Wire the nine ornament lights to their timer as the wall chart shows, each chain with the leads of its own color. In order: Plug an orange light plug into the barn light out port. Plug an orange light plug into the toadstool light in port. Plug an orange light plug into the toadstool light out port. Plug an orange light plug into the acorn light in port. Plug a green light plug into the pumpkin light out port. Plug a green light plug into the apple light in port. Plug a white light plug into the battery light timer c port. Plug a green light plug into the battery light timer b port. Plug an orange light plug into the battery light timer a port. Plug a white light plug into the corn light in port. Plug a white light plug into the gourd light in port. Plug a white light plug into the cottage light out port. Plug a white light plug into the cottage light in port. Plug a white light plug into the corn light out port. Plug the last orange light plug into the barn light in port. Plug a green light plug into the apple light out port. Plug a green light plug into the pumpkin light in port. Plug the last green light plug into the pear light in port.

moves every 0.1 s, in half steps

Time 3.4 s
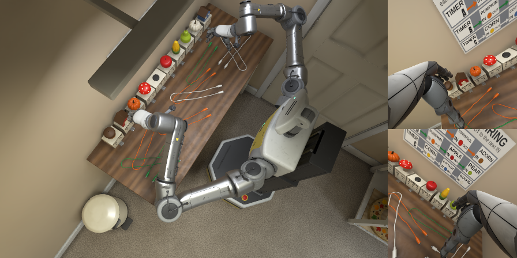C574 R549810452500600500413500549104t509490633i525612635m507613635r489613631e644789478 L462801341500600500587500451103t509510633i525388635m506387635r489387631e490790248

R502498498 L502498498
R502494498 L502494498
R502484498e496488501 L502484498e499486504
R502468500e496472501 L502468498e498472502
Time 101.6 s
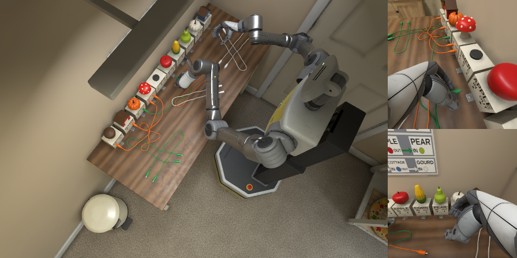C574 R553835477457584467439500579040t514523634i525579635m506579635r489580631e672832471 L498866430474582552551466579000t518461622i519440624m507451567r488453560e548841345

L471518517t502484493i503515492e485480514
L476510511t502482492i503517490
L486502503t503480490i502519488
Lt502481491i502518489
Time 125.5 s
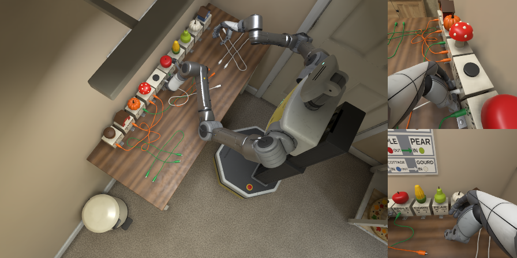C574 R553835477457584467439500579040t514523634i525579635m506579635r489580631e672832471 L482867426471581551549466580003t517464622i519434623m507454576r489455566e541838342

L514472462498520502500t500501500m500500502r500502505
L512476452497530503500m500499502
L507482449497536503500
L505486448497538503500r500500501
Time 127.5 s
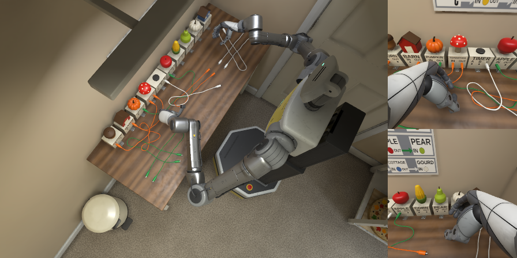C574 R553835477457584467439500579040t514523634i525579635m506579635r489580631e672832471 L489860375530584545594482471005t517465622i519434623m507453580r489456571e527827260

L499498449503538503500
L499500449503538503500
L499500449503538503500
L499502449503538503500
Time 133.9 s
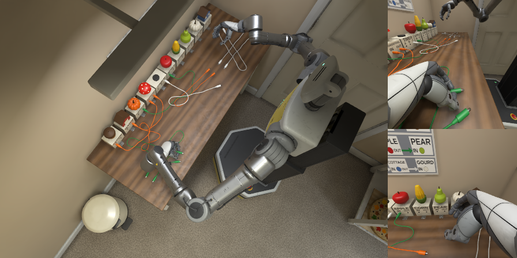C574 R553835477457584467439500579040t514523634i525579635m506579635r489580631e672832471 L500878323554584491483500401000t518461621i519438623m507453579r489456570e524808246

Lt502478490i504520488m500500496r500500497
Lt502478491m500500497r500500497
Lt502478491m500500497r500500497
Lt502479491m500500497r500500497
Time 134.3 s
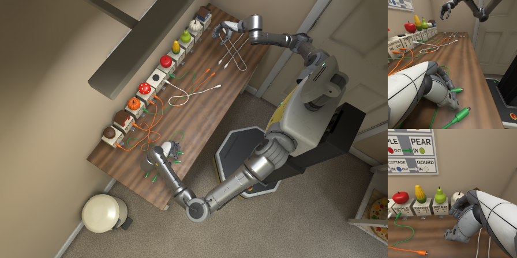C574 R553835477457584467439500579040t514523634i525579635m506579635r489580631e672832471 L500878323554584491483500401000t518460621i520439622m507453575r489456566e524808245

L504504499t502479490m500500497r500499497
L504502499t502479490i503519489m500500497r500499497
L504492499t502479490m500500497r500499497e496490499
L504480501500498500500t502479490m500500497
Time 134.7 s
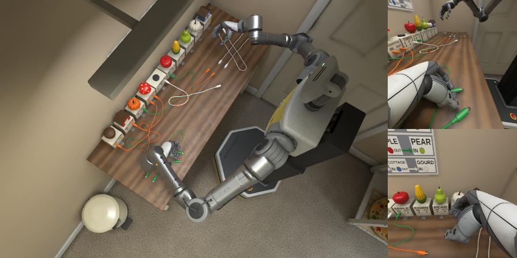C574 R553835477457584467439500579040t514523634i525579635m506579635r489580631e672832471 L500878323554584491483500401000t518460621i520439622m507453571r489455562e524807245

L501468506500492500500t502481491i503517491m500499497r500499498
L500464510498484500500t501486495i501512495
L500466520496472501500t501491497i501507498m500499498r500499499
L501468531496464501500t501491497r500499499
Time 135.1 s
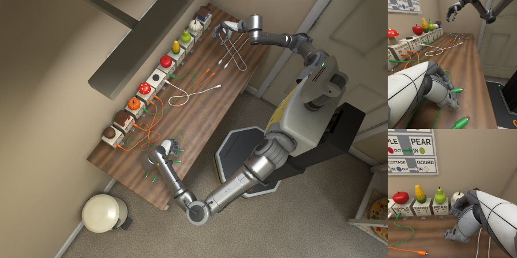C574 R553835477457584467439500579040t514523634i525579635m506579635r489580631e672832471 L499872325554584494491499400000t518460622i519438623m507452568r489454560e524803242

L500474539496462501500t501490496i502509496
L499478543496460501500t501487495i502512494m500500501
L500484545496460501500t502485493i503514492r500500501
L500486545496460501500t502483492i504516490
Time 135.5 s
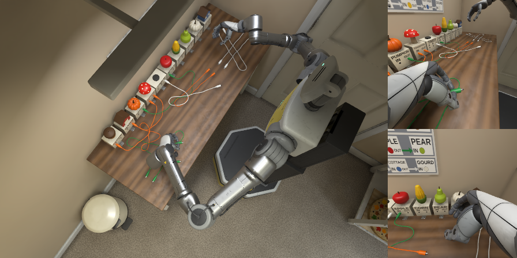C574 R553835477457584467439500579040t514523634i525579635m506579635r489580631e672832471 L499867335554584508523494403000t518459622i519438623m507451568r489453560e526799238

L500488545496460501500t502481491i504518490
L500490547496460499500t502479490i504519489
L500492547496460499500t502479490
L498492548496460499500t502478490i504520489
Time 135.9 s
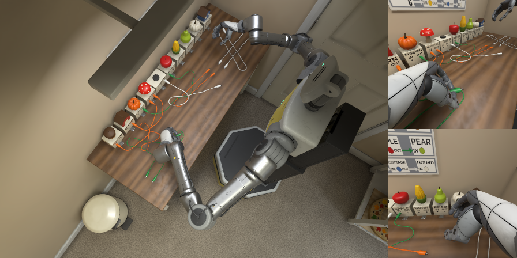C574 R553835477457584467439500579040t514523634i525579635m506579635r489580631e672832471 L498865345551584519549490413000t518459622i519438622m507451568r489453560e525798238

L499492549498460500500t502478490
L501494549498460498500t503478490
L501496549498460498500t503478489
L499496549496460499500t503478489
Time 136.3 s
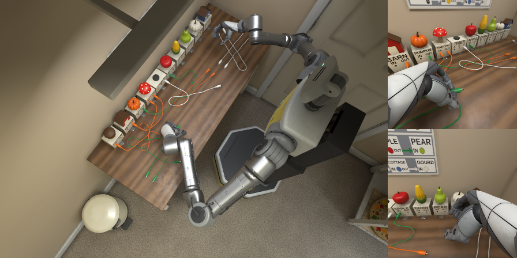C574 R553835477457584467439500579040t514523634i525579635m506579635r489580631e672832471 L497864355545584531571487431000t518459622i519438623m507451568r489453560e527806241

L498496548496458499500t503478489
L498498548498458498500t503478489
L498500548498460498500t503478489
L499500549497460497500t503478489
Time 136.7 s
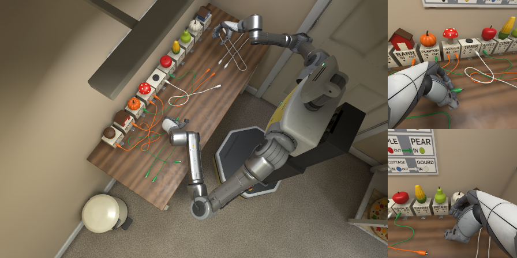C574 R553835477457584467439500579040t514523634i525579635m506579635r489580631e672832471 L496863366537584541587484454000t518459622i519438623m507451568r489453560e530821249

L499500549497460497500t503478489
L497500550497460497500t503478489
L496502548497460497500t503478489
L496502548497460497500t503478489
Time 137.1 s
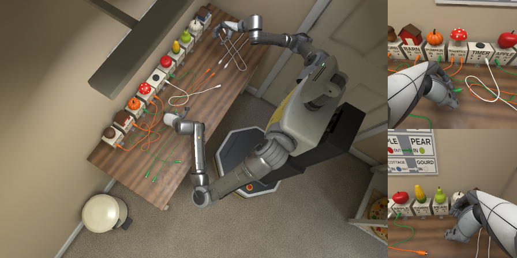C574 R553835477457584467439500579040t514523634i525579635m506579635r489580631e672832471 L494864376527583548596480481000t518459622i519438623m507451568r489453560e532833262

L497502550497460497500t503478489
L497502550497460497500t503478489
L497502550499460496500t503478489
L496504548499460496500t503478489
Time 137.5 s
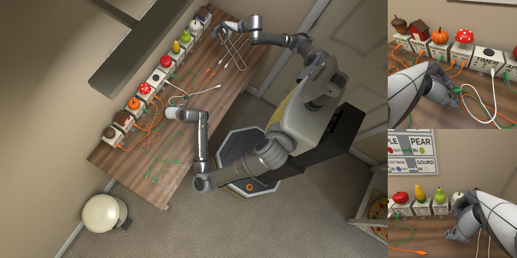C574 R553835477457584467439500579040t514523634i525579635m506579635r489580631e672832471 L492864387515583554597476509000t518459622i519438623m507451568r489453560e534842279

L496504548499460496500t503478489e508522590
L494504548499460496500t503478489e508516590
L492504549499460496500t503478489e510514592
L492506547499460496500t503477489e514510593
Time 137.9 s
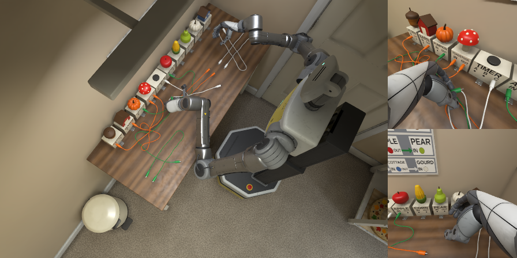C574 R553835477457584467439500579040t514523634i525579635m506579635r489580631e672832471 L490865397503582557589473536000t518459622i520438623m507451568r489453560e536846297

L492506547501460496500t503477489e514506591
L492506547501460496500t503478489e514500591
L489508545501460496500t503478489e513496589
L488508546501460496500t503478489e513490587
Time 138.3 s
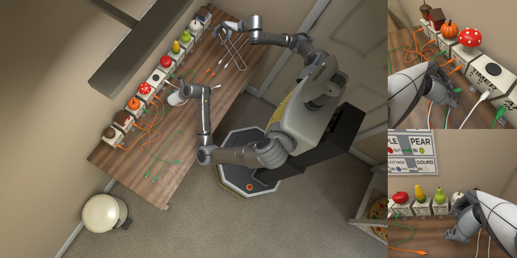C574 R553835477457584467439500579040t514523634i525579635m506579635r489580631e672832471 L488866406491582556577470556000t518459622i519438623m507451568r489453560e539847315

L483510545503460495500t503478489
L482512541503460497500t503478489
L482512531502468500500t503478489
L484508522502476500500t503478488
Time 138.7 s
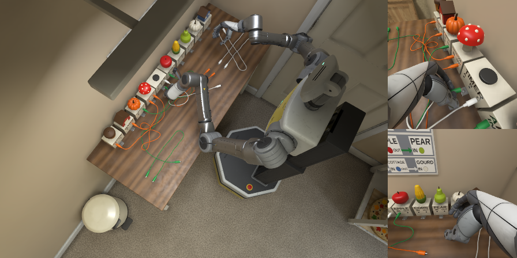C574 R553835477457584467439500579040t514523634i525579635m506579635r489580631e672832471 L483870415477581553556466576000t518459622i520438623m507451568r489453560e541844330

L490504508t503478488
L496500501500496500500t503478488
Lt503480490i503518491
Lt502485493i502513494m500500499r500499499
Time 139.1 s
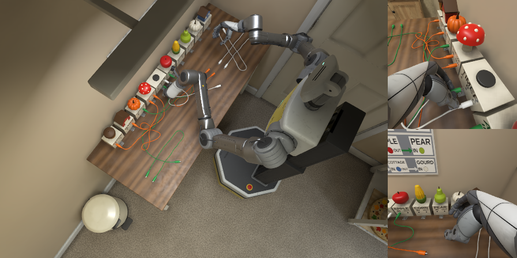C574 R553835477457584467439500579040t514523634i525579635m506579635r489580631e672832471 L481870417474581552551466579000t518459622i519438623m507451568r489453560e542843333

Lt501490496i501508497
Lt501490496r500500499
hold
L499498496r500501500
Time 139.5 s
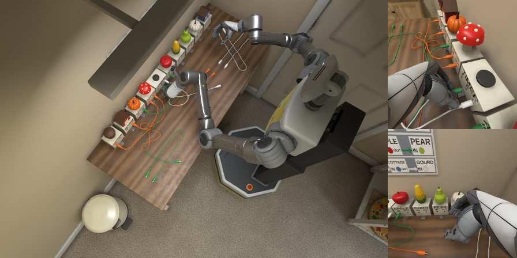C574 R553835477457584467439500579040t514523634i525579635m506579635r489580631e672832471 L481870417474581552551466579000t518459622i519438624m507451567r489453559e542843333

hold
hold
hold
hold
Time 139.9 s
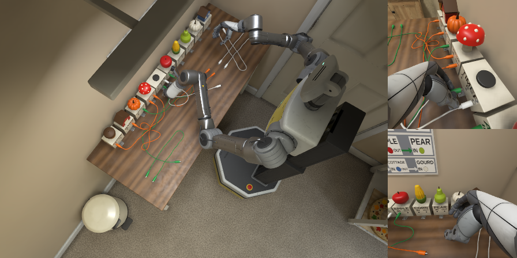C574 R553835477457584467439500579040t514523634i525579635m506579635r489580631e672832471 L481870417474581552551466579000t518459622i519437624m507451567r489454560e542843333

hold
hold
L500498502502494502500
L501498506502490502500
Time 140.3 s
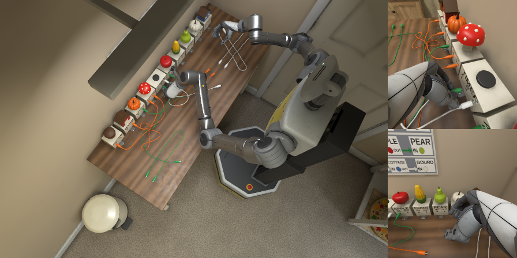C574 R553835477457584467439500579040t514523634i525579635m506579635r489580631e672832471 L481870417473581552550466579000t518459622i519437624m507451567r489454560e542843334

L497498507500492502500
L493498506500496502500
L493498504
L494496501
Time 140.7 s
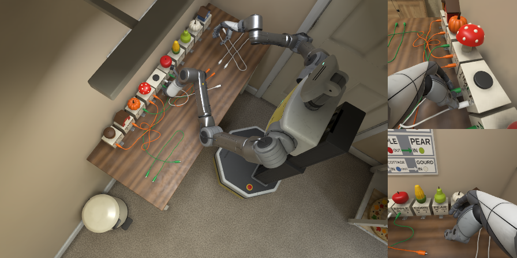C574 R554835477457584467439500579040t514523634i525579635m506579635r489580631e672832471 L480870418470581551547466581000t518459622i519437624m507451567r489454560e542842336

L494498501t501488494i502512494m500500501r500500501
L494498501t502485494i503514493
L494500501t502483492i503516491
L492498502t502481491i503518490
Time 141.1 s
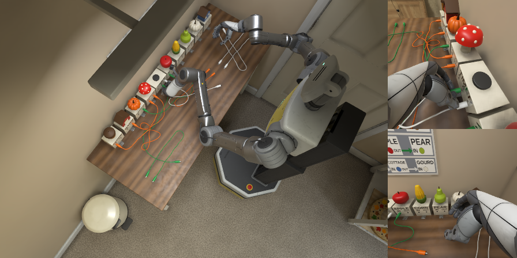C574 R554835477457584467439500579040t514523634i525579635m506579635r489580631e672832471 L479870419470580551547466581000t518459622i519438623m507451568r489454560e542842337

Lt503479490i504520489
L492498502t503478489i504520489
Lt503478489
L493500504t503477489
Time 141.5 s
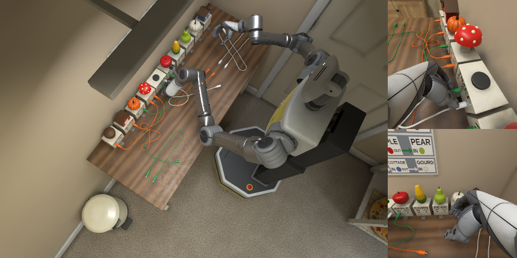C574 R554835477457584467439500579040t514523634i525579635m506579635r489580631e672832471 L479870419470581551547466581000t518459622i519438623m507451568r489454560e542841337

L491500504t502478489i504521487
L489498505t502478489
L489498505t502478490
L490498502t502477490
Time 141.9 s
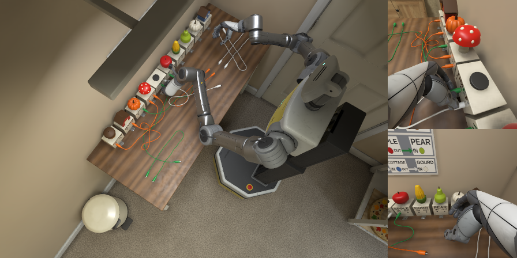C574 R553835477457584467439500579040t514523634i525579635m506579635r489580631e672832471 L478870420470581551547466581000t518459622i519438622m507451568r489454560e541841338

L494498501t502477490i504521488
Lt502477490
L498498498t502477489
L501498496t502477489
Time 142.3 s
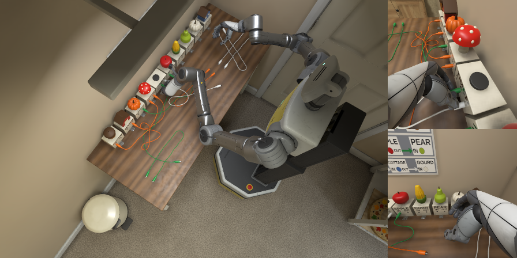C574 R554835477457584467439500579040t514523634i525579635m506579635r489580631e672832471 L478870420470580551547466581000t518459622i519438623m507451568r489454560e541841338

Lt502477489
Lt502477489
Lt502480490i504519489
Lt502481491i504518490
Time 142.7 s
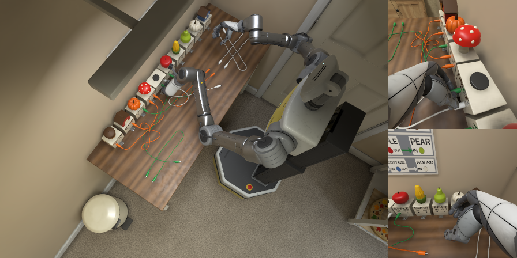C574 R553835477457584467439500579040t514523634i525579635m506579635r489580631e672832471 L478870420470580551547466581000t518459622i519439623m507451568r489454560e541841338

Lt501487495i502512494m500500499r500500499
Lt501496498i501504498m500500499r500500499
Lt500501500i500500501m500500501r500500501
Li500499500m500500501r500500501
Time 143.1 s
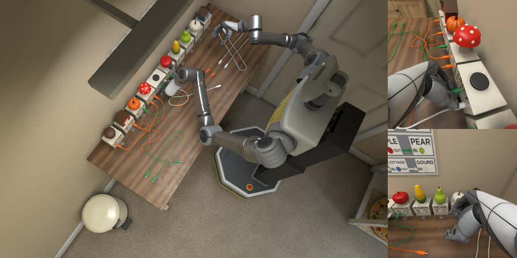C574 R553835477457584467439500579040t514523634i525579635m506579635r489580631e672832471 L478870419470580551547466581000t518461622i519437624m507451568r489454560e541841337

hold
Lt500500499i500499499
Lt500502500i500498500
Li500498500
hold
L502498498t500502500i499500500m500501502r500501502
L502496498m500501506r500502505e492494500
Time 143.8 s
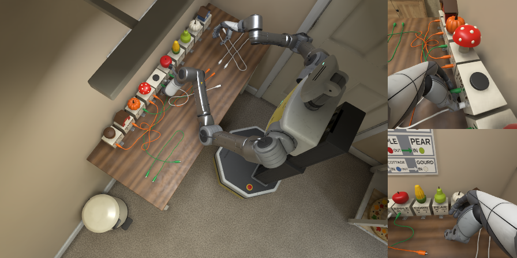C574 R553835477457584467439500579040t514523634i525579635m506579635r489580631e672832471 L478870420470580551547466581004t517464622i518435623m507452569r489454562e541841338

L503486495m500502508r500503507
L507474494500502500500m500501508r500502507
L519468492500508500500i500500501m500500502
L529466492498516500500m500500502r500500503
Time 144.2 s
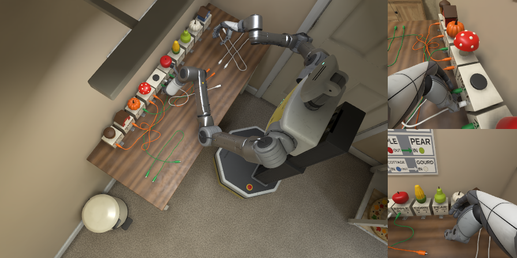C574 R553835477457584467439500579040t514523634i525579635m506579635r489580631e672832471 L481865419472581552551466579004t517465622i518434624m507453577r489457570e540841336

L538470496497526503500m500500502
L541478501495534505500
L542484505495536505500m500499502
L541486509495538505500e487502478
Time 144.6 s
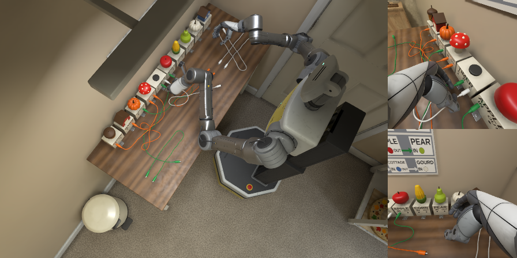C574 R553835477457584467439500579040t514523634i525579635m506579635r489580631e672832471 L490861420482582555569471566004t517465622i518434624m507453579r489457571e540843331

L544488513495538505500e485500479
L544490513495538505500e478494476
L544492515497538505500e478492476
L542492515497538505500e483494479
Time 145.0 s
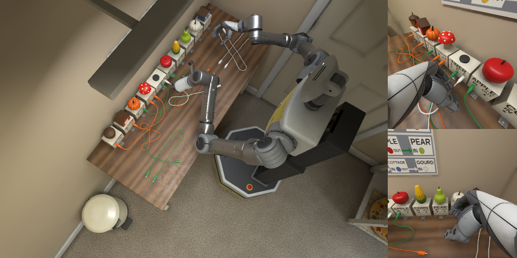C574 R553835477457584467439500579040t514523634i525579635m506579635r489580631e672832471 L499859424493583555586477546004t517465622i519434624m507453580r489457571e537843326

L542494515499538506500e488496482
L543496517499538506500e488496482
L543500517499538506500
L541500520499538506500
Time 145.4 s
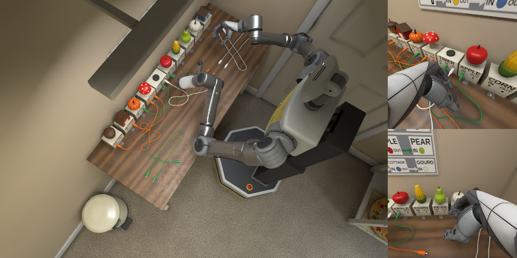C574 R553835477457584467439500579040t514523634i525579635m506579635r489580631e672832471 L507859427503584554595481524005t517465622i519434624m507453580r489457571e534842322

L541500518501538506500
L541500520501540506500
L541504520501538506500e485490487
L541504520504538507500e483490489
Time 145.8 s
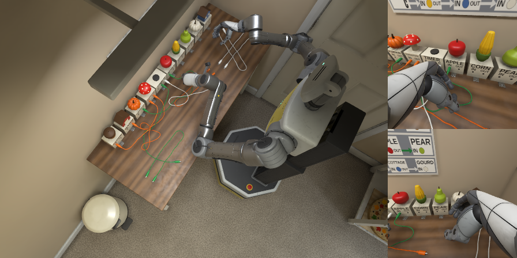C574 R553835477457584467439500579040t514523634i525579635m506579635r489580631e672832471 L517860433515585551599487493004t517465622i519434624m507453580r489457571e532841320

L541504520504538507500e485490489
L539506520503538505500e486490493
L539508520503538505500e487490495
L539512520505538505500e487490495
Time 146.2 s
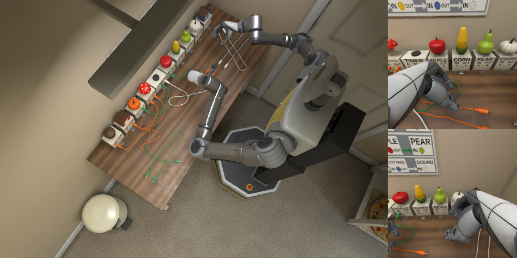C574 R553835477457584467439500579040t514523634i525579635m506579635r489580631e672832471 L526862437524585547594492466004t517465622i519434624m507453580r489457571e529839318

L538512522505538505500
L536514523505538505500
L533520521507538505500
L531524518507536505500
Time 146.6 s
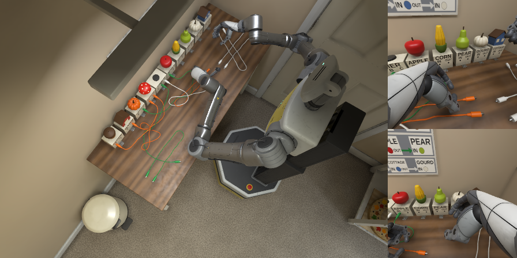C574 R553835477457584467439500579040t514523634i525579635m506579635r489580631e672832471 L534866442533584542581497442004t517465622i519434624m507453580r489457571e527837318

L521524514507530503500
L514520509504522501500
L505512503502512502500
L502502500502504500500
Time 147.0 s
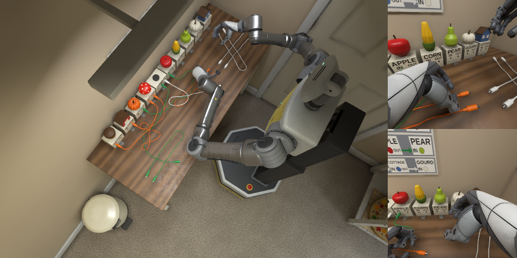C574 R553835477457584467439500579040t514523634i525579635m506579635r489580631e672832471 L537870444537584539572500431004t517465622i519434624m507453580r489457571e526835318

hold
hold
L506506509t500501500i500498499
L513512522t499504500i499495499
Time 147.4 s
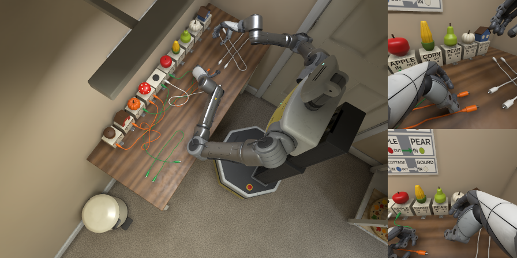C574 R553835477457584467439500579040t514523634i525579635m506579635r489580631e672832471 L538871446538584540572500431006t517465622i519433624m507453580r489457571e526836319

L519516529e513504532
L516516527
L512520518
L510524508
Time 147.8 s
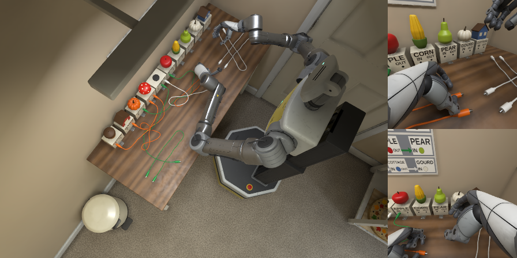C574 R553835477457584467439500579040t514523634i525579635m506579635r489580631e672832471 L541875451538584539572500431011t517468622i518429623m507453580r489457571e529837324

L506522501
L502516500
hold
hold
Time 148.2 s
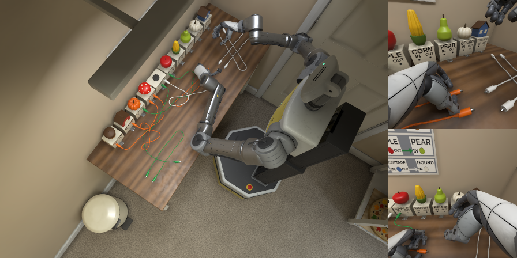C574 R553835477457584467439500579040t514523634i525579635m506579635r489580631e672832471 L541877451538584539572500431010t517468622i518430623m507453580r489457571e531838325

Li500500501
L503506497t500501501
Lt500499500i500501500
Lt500496500i500504499m500500497r500499498
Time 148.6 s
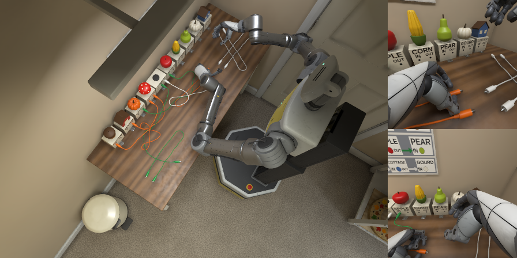C574 R553835477457584467439500579040t514523634i525579635m506579635r489580631e672832471 L541877451538584540572500431010t517468621i518430623m507453580r489457571e531839325

Lt500495500i500505499r500500497
Lt500495500m500500496r500500497
Lt501489497i502509496m500500497r500500497
Lt501481494i503517492m500500497r500500497
